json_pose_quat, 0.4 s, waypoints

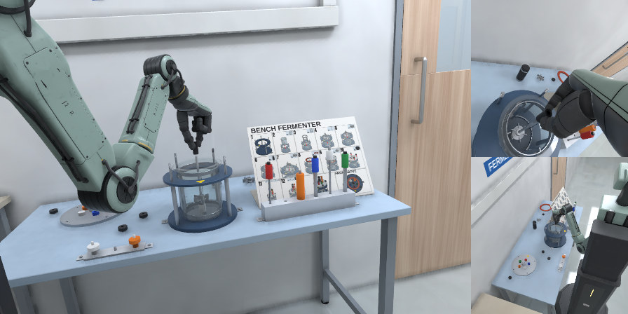R 370 436 255, 0 2 -100, 69 72 2, 3, tips 20 41 148, 21 72 150, 8 54 76, -13 52 68. Base. Camera 340 -532 439, 15 96 -24, 98 -18 -8
{"arm": {"position": [0.370, 0.436, 0.255], "rotation": [0.003, -0.372, -0.928, -0.011], "gripper": 0.003, "thumb": [0.020, 0.041, 0.148], "index": [0.021, 0.072, 0.150], "middle": [0.008, 0.054, 0.076], "ring": [-0.013, 0.052, 0.068]}, "base": [0.000, 0.000, 0.000]}

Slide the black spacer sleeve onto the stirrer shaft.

{"arm": {"position": [0.369, 0.434, 0.238], "rotation": [0.002, -0.372, -0.928, -0.014], "gripper": 0.000, "thumb": [0.021, 0.053, 0.144], "index": [0.023, 0.060, 0.146], "middle": [0.008, 0.054, 0.075]}}
